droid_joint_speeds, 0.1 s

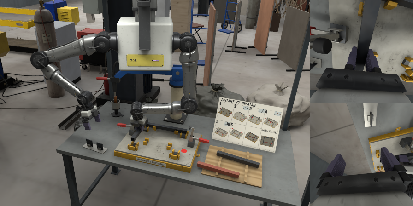R joints 0 79 -74 132 16 -44 11, 133 -322 238, 8 19 -98, -92 40 0, 94. L joints 5 9 -93 97 19 -92 74, 14 -45 133, -25 8 -97, 32 95 0, 25. Torso joints 641. Base. Camera 1615 62 1157, -89 0 -46, -1 100 0

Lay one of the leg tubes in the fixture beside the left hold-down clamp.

[0.00, 0.00, 0.00, 0.00, 0.00, 0.00, 0.00, 0.00, -0.01, -0.01, 0.00, -0.03, 0.00, 0.03, -0.01, 1.00, 0.000, 0.000, 0.000, 0.00]
